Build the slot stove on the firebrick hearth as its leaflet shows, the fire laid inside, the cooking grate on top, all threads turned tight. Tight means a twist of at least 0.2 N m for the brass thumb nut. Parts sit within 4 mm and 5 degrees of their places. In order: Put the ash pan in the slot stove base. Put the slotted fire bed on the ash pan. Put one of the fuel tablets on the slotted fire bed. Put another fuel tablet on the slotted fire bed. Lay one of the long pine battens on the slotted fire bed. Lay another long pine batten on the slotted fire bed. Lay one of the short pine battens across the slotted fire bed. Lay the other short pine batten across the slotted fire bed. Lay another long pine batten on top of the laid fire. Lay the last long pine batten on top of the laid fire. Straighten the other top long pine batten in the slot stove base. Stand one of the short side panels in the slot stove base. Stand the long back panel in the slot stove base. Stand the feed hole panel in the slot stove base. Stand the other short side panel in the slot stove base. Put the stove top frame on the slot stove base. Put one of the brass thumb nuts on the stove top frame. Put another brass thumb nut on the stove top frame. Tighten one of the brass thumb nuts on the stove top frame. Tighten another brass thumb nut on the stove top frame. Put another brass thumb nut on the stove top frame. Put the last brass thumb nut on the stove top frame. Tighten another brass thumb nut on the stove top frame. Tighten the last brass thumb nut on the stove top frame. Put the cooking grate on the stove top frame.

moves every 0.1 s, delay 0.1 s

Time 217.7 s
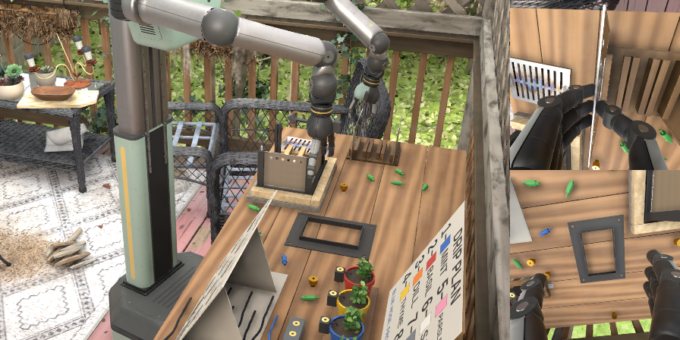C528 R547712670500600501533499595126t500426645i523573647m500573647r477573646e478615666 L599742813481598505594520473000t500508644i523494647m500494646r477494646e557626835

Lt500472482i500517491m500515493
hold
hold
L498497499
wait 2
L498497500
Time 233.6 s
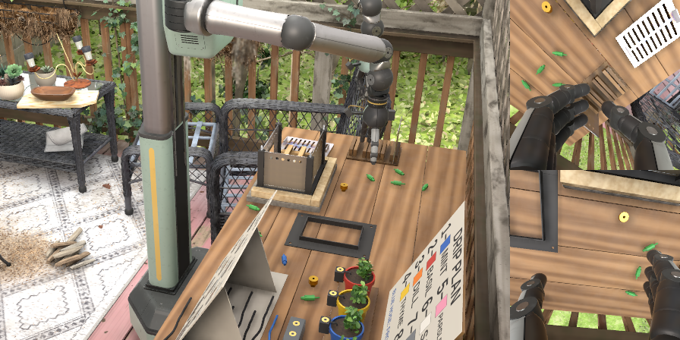C528 R594726714499600501507499600126t500426645i523573647m500573647r477573646e528627693 L599710791500600501454499589016t500518645i523484647m500484646r477484646e567610851

R498521500e502524505 L499521500e501523497
R499516500e502519504 L499516500e501519497
R498517500e502520504 L499517501e500520497
R498518500e502522504 L498519500e500521497
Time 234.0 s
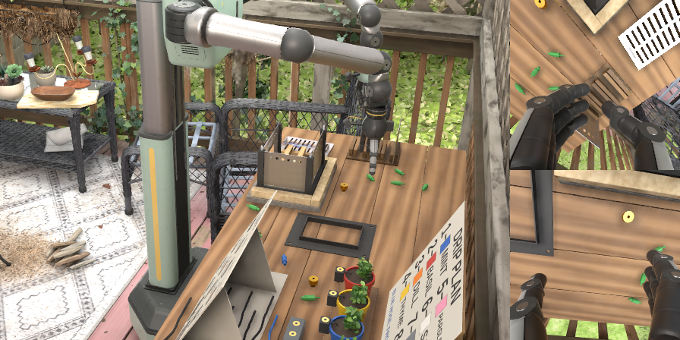C528 R594734714499600501507499600126t500426645i523573647m500573647r477573646e528636693 L599719791500600501454499589016t500518645i523484647m500484646r477484646e567619851

R498521500e502524504 L498521500e501523497
R498520500e502523504 L499520500e501523497
R498519500e502522504 L499519500e501521497
R498517500e502520504 L499517500e500519497
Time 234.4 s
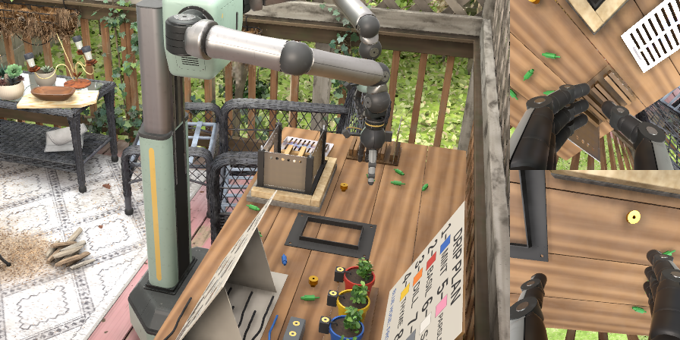C528 R594742714499600501507499600126t500426645i523573647m500573647r477573646e528643693 L599727791500600501454499589016t500518645i523484647m500484646r477484646e567626851

R498519500e502521504 L498519500e500521497
R498519500e502522504 L498519500e500523497
R499517500e502521504 L499517500e500521498
R499512500e501517503 L499512500e500516498
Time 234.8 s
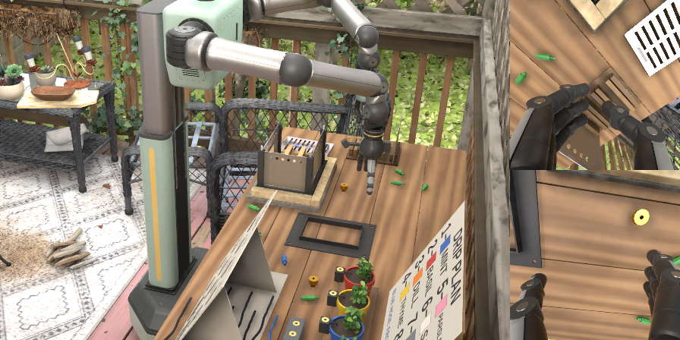C528 R594752714499600501507499600126t500426645i523573647m500573647r477573646e528654693 L599736791500600501454499589016t500518645i523484647m500484647r477484646e567636851

R498505500e501510503 L499505500e500509498
R498500500
hold
hold
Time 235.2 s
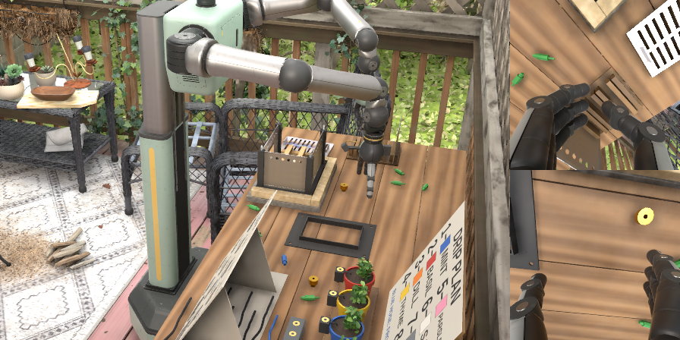C528 R594753714499600501507499600126t500426645i523573647m500573647r477573646e528656692 L599737791500600501454499589016t500518645i523484647m500484646r477484646e566638851

hold
R488500488500502500500e494495488 L510498500499492498500
R476500476500504500500e485491471 L521495500498484496500
R467501466500505500500 L529492499497478495500
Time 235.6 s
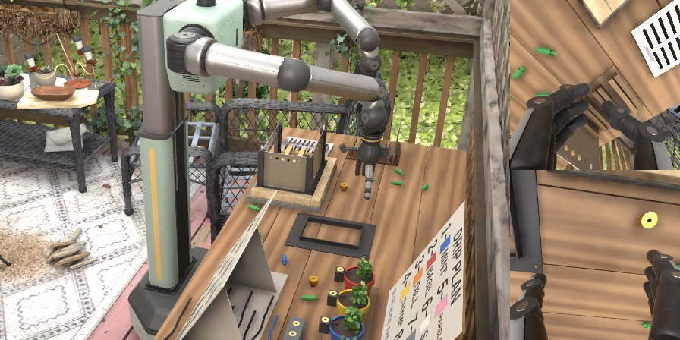C528 R591753711499600501509499600126t500426645i523573647m500573647r477573646e527655690 L602737791502600500447501585016t500518645i523484647m500484647r477484646e567638851

R461501460500506500500 L534490498497473494500
R461500459500506500500 L536489498496472494500
R460502458500506500500 L537491499495472494500
R461501461500506500500 L533492500495476494500e502504489
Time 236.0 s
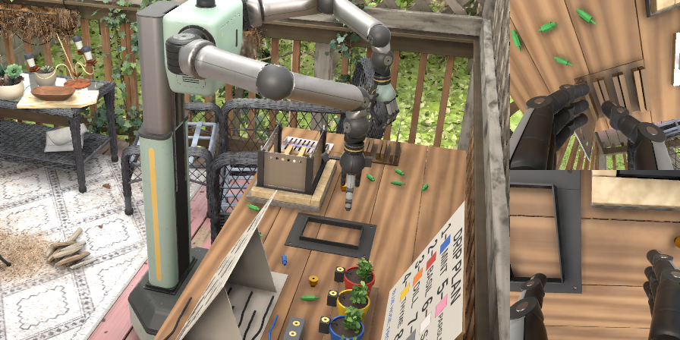C528 R575754694500600501517499599126t500426645i523573647m500573647r477573646e514653670 L617733790510599497419510558016t500518645i523484647m500484646r477484646e567640849

R461501461500506500500 L528493500495479495500e501501491
R464501463499506500500 L520494500496484496500
R468501468499505501500 L513496500497490498500
R476500477500503501500 L507497500498495499500
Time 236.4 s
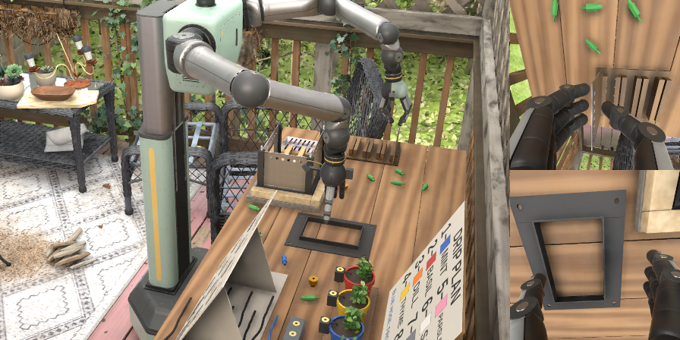C528 R559755678500600500526500597126t500426645i523573647m500573647r477573646e497652656 L629731790517598495407518532016t500518645i523484647m500484647r477484646e567641846

R484500485500502500500 L502499501
R492499492500502500500 L499500502500500499500
R497499498
R499499501
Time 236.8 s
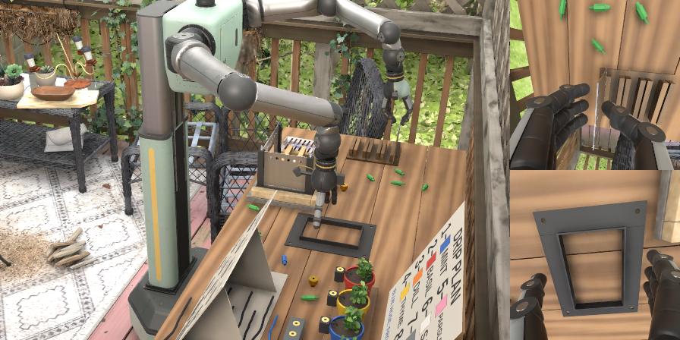C528 R553755671500600501529499596126t500426645i523573647m500573647r477573646e490652651 L630731790518598495406519529016t500518645i523484647m500484647r477484646e567641845

hold
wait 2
R500499502
R500499503 L499499503
hold
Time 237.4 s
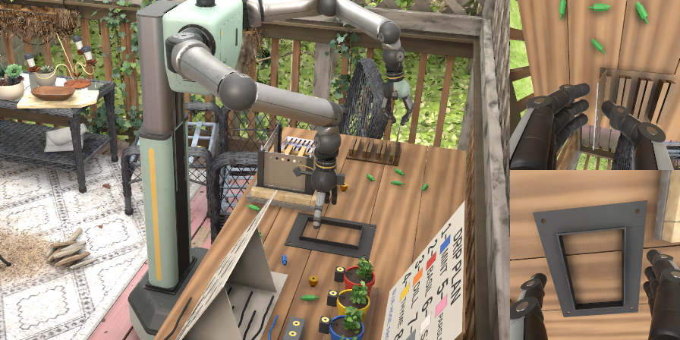C528 R553755672500600501529500596126t500426645i523573647m500573647r477573646e490652651 L630731790518598495406519530016t500518645i523484647m500484647r477484646e567641846

hold
hold
L502504511
L506508521500499500500
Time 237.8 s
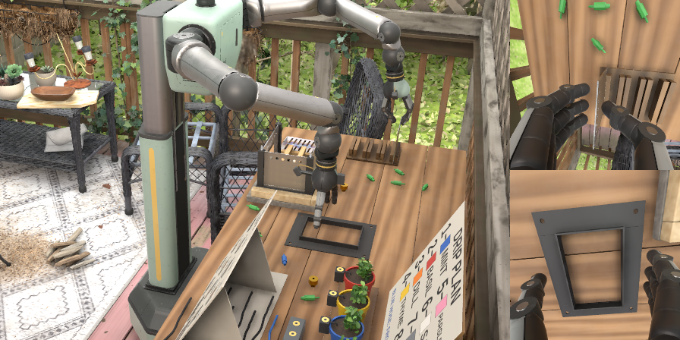C528 R553755672500600501529500596126t500426645i523573647m500573647r477573646e490652651 L630731790518598495406519530016t500518645i523484647m500484647r477484646e567641846

L507512524
L507513521499499500500
L505515515
L502516508500499500500t500499500i500502500m500502500r500501500
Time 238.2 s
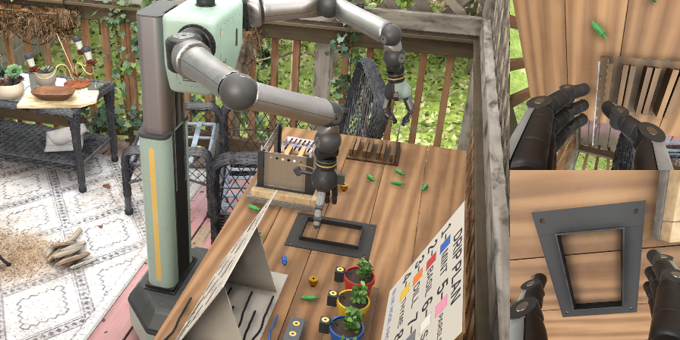C528 R553755672500600501529500596126t500426645i523573647m500573647r477573646e490652651 L633736799518598495406519528016t500518645i523484647m500484647r477484646e567644851

L499513504t500496500i500505500m500505500r500504500
L499508501i500505500
L499504501t500496500i500505500m500505500r500504500
Lt500496500i500505500m500505500r500504500
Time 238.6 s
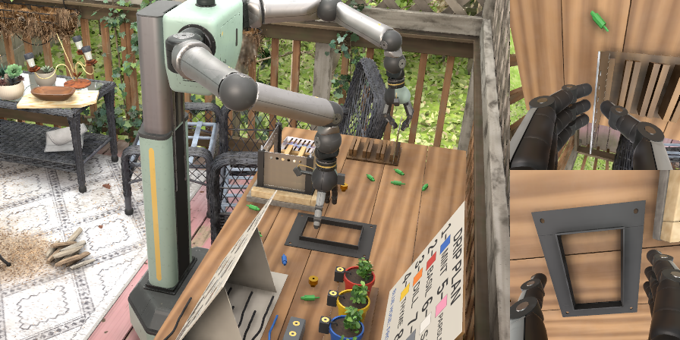C528 R553755672500600501529500596126t500426645i523573647m500573647r477573646e490652651 L634742801518598495406519528009t500515645i523488647m500488647r477487646e568648851

Lt500496500i500505500m500505500r500504500
Lt500496500i500505500m500505500r500504500
Lt500496501i500504500m500505500r500504501
Lt500501501r500504501
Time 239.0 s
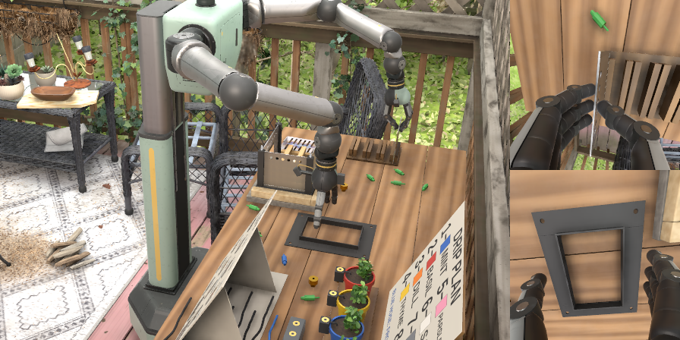C528 R553755672500600501529500596126t500426645i523573647m500573647r477573646e490652651 L634742801518598495406519528001t500511645i523493647m500493647r477491646e568648851

Lt500499499i500502499m500501499r500499500
Lt500488494i500507497m500507497r500505497
Lt500476487i500513494m500512494r500510494
Lt500470480i500517491m500516491r500515492
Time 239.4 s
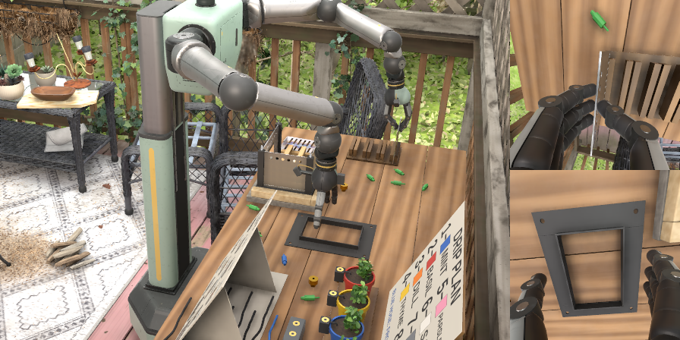C528 R553755672500600501529500596126t500426645i523573647m500573647r477573646e490652651 L634742801518598495406519527000t500511645i523494647m500494647r477493646e568648851

L499497501t500472482m500516491r500514493
L498483501t500472482i500517491m500517491
L498466500
L496452500500501500500e497474500
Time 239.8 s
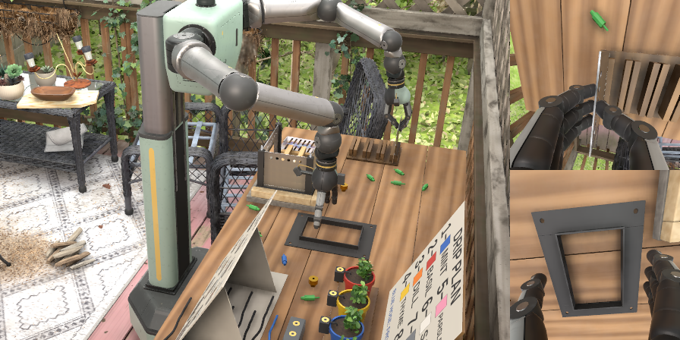C528 R553755672500600501529500596126t500426645i523573647m500573647r477573646e490652651 L634739801518598495406519527000t500508644i523495647m500495646r477494646e567647852

L491447499500503500500e496469500
L481449496501508500500e493465504
L470456493501514501500e491467508
L462470492502517501500e492477510
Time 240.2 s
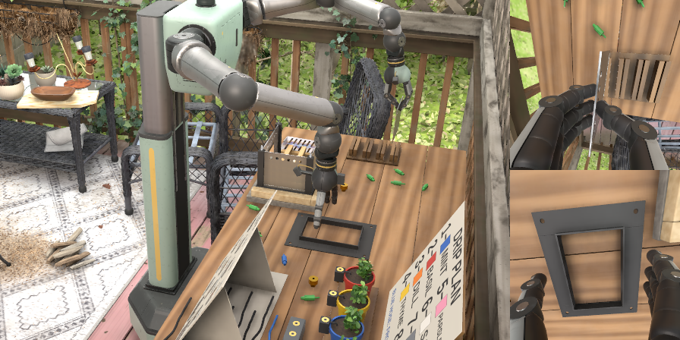C528 R553755672500600501529500596126t500426645i523573647m500573647r477573646e490652651 L630718800518598494408519533000t500508644i523495646m500495646r477494646e565633855

L459480491502518501500e491478510
L458488491501518501500e492481509
L458491490501519500500e493487509
L458491490501519500500e494492508
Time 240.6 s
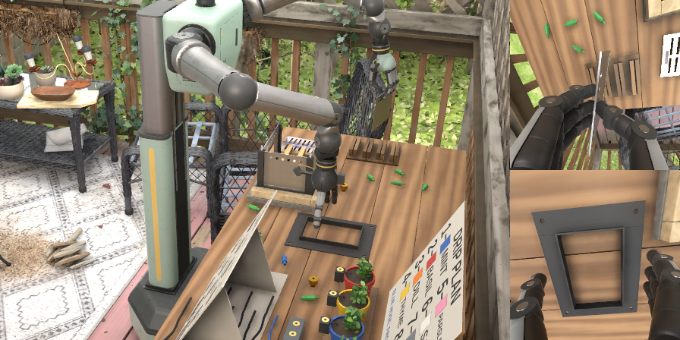C528 R553755672500600501529500596126t500426645i523573647m500573647r477573646e490652651 L611708795515598491421518559000t500508644i523495646m500495646r477494646e560622862

Re504498502 L457491490501519501500e495493507
L458490490501519501500e496493506
L458491490500519500500e496493504
L458491490500519500500e496494503
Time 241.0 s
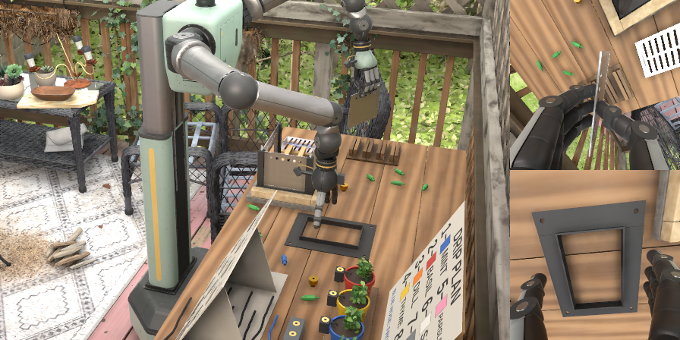C528 R553755672500600501529500596126t500426645i523573647m500573647r477573646e490652651 L593705790513599489442517580000t500508644i523495646m500495646r477494646e557618866

L458491491500519500500e496493501
L459491491500519500500
L458491490500519499500
L458491490500519499500
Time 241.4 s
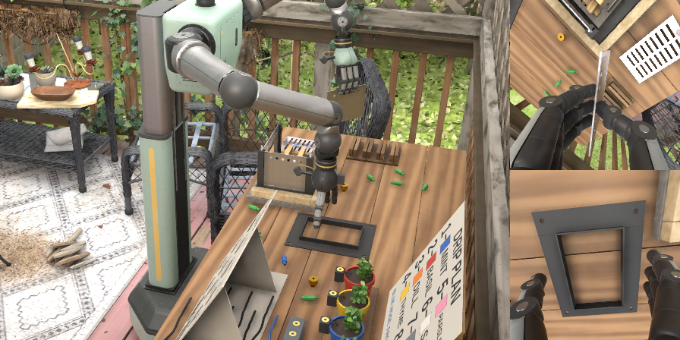C528 R553755672500600501529500596126t500426645i523573647m500573647r477573646e490652651 L576701786510598485467517593000t500508644i523495646m500495646r477494646e555615867

L458490490500519499500
L458491490500519499500e496490494
L458491490500519499500e496489492
L458491491500519499500e497490492
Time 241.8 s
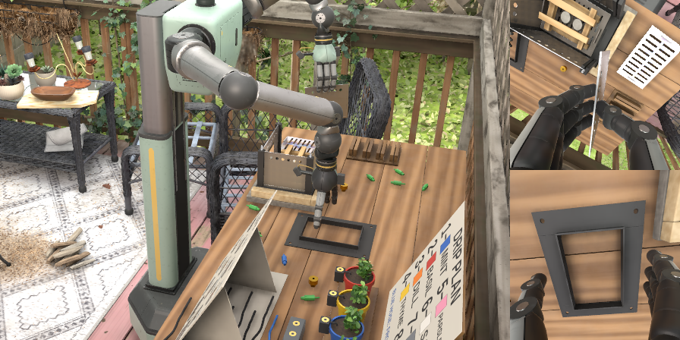C528 R553755672500600501529500596126t500426645i523573647m500573647r477573646e490652651 L558698781508598483495518598000t500508644i523495646m500495646r477494646e554611865

L459491491499518499500e498491491
L462492491499517499500e499492490
L467493493499515499500e502498490
L475494495499511500500
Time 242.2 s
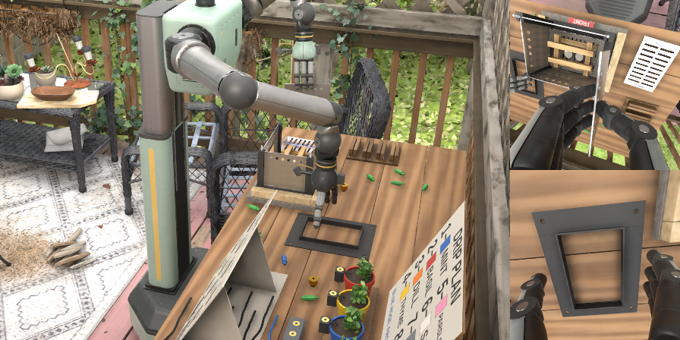C528 R553755672500600501529500596126t500426645i523573647m500573647r477573646e490652651 L541694776505598480521518596000t500508644i523495646m500495646r477494646e553607861

L483496497499507500500
L491497499500504500500
hold
hold
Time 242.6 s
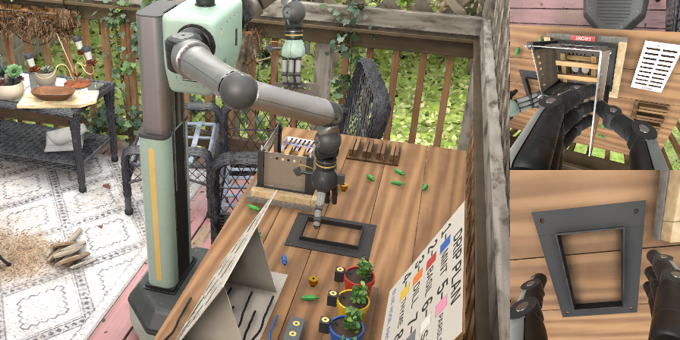C528 R553755672500600501529500596126t500426645i523573647m500573647r477573646e490652651 L535693775503598480530519593000t500508644i523495646m500495646r477494646e553607859

hold
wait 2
L500499501
hold
hold
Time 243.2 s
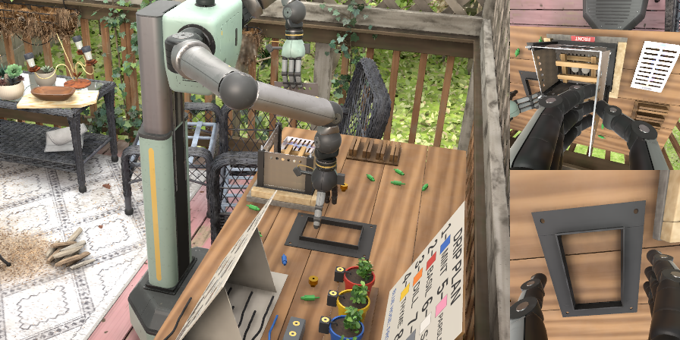C528 R553755672500600501529500596126t500426645i523573647m500573647r477573646e490652651 L535693775503598480530518593000t500508644i523495646m500495646r477494646e553607859

hold
L500500501
L502501501499499500500
L504501502t500473483i500517491m500518491r500515493
L505501502499498500500
L505501502
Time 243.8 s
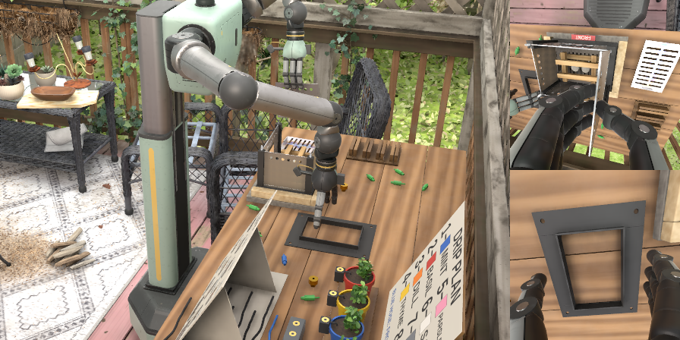C528 R553755672500600501529500596126t500426645i523573647m500573647r477573646e490652651 L537694775503598479529519594000t500508644i523495646m500495646r477494646e554608860

L504501501499499500500
L504501501499499500500
L503502501
L501503501
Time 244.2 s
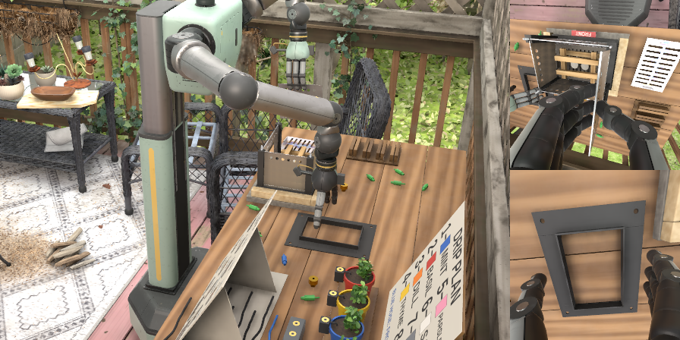C528 R553755672500600501529500596126t500426645i523573647m500573647r477573646e490652651 L539695775503598478527520594000t500508644i523495646m500495646r477494646e554609861

L499504501
L498504501
L497503502
L495503503
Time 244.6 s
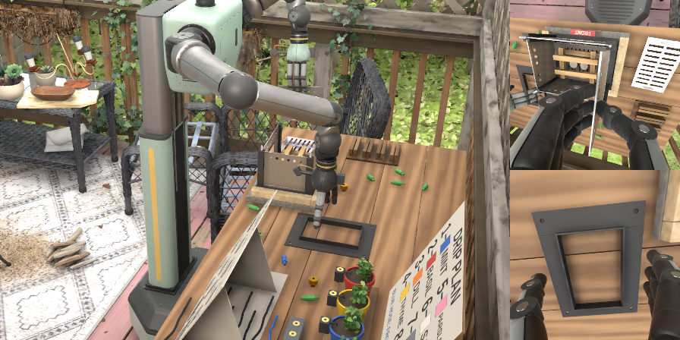C528 R553755672500600501529500596126t500426645i523573647m500573647r477573646e490652651 L539697775503597478527520594000t500508644i523495646m500495646r477494646e555611861

L497502502500499501500
L501502500500499503500
L504502500501500504500
L504503500501500504500
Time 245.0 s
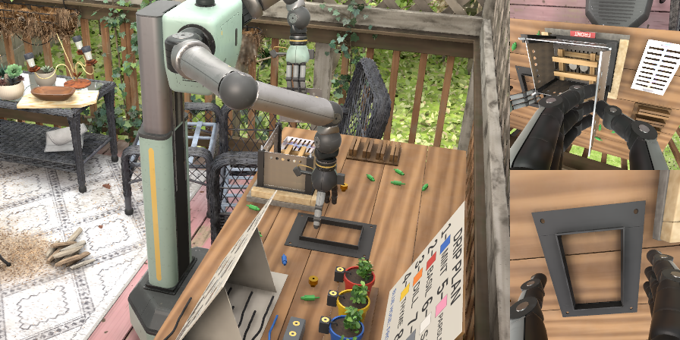C528 R553755672500600501529500596126t500426645i523573647m500573647r477573646e490652651 L539699775501598478526521594000t500508644i523495646m500495646r477494646e556612861

L504502499501500504500
L504502500501500504500
L503502500
L501504501500500501500
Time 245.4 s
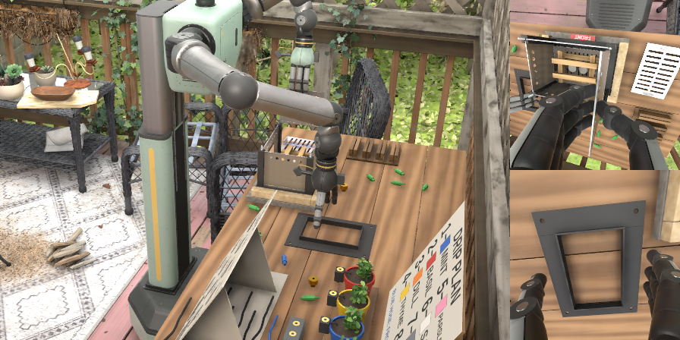C528 R553755672500600501529500596126t500426645i523573647m500573647r477573646e490652651 L541700775495598480525521595000t500508644i523495646m500495646r477494646e557614861

L500504501
L500504501
L499504501
L499505501
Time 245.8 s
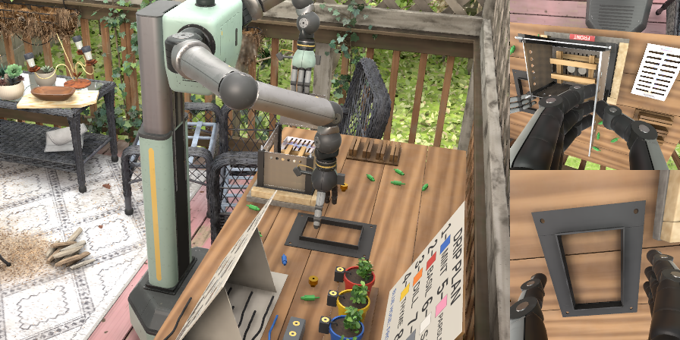C528 R553755672500600501529500596126t500426645i523573647m500573647r477573646e490652651 L542702774494598480525521595000t500508644i523495646m500495646r477494646e558616860

L499505501
L499503501
L499501501
hold
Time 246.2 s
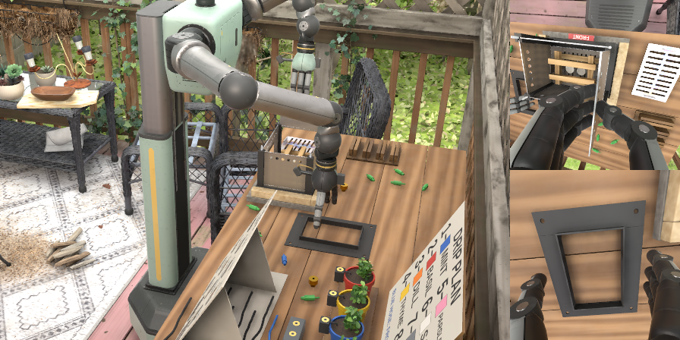C528 R553755672500600501529500596126t500426645i523573647m500573647r477573646e490652651 L542704774494598480525521595000t500508644i523495646m500495646r477494646e558617860

hold
hold
R507508498 L499509501
R514517495500499500500 L499521500501500500500e506509492
R517522494 L500531500e508514489
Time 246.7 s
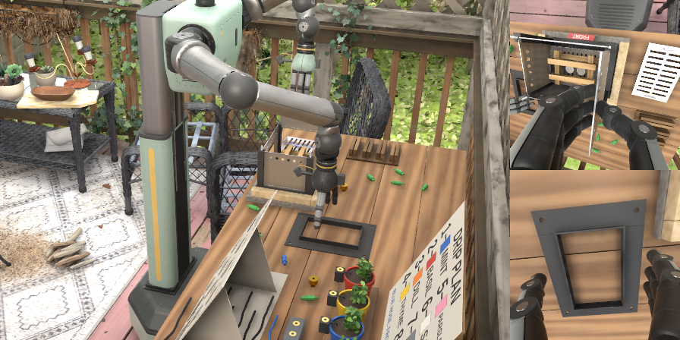C528 R555758671499600501529500596126t500426645i523573647m500573647r477573646e493654653 L541707774494598480525520595000t500508644i523495646m500495646r477494646e560619858

R516522495499499499500 L500535501e509519491
R510520497 L499537502e510524493
R504518499t500501500i500499500m500499500r500497501 L499535501e509524493
R501514500t500505500i500495500m500495500r500494501 L499530501e507520494
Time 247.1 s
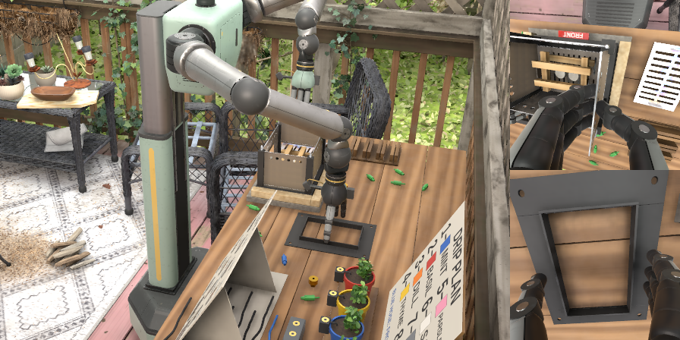C528 R561766669500600500528500596126t500426645i523573647m500573647r477573646e498658656 L541721774494598481525520595000t500508644i523495646m500495646r477494646e563626855

R499510501t500508500i500492500m500492500r500491500 L500524501
Rt500510500i500490500m500490500r500489500 L500516501
R499502500500500500500t500510500i500488500m500488500r500488500 L500511501t500479489i500513494m500514493r500512494
Rt500505500i500490500m500494500r500495500 L500506500t500493497i500504498m500505498r500504498
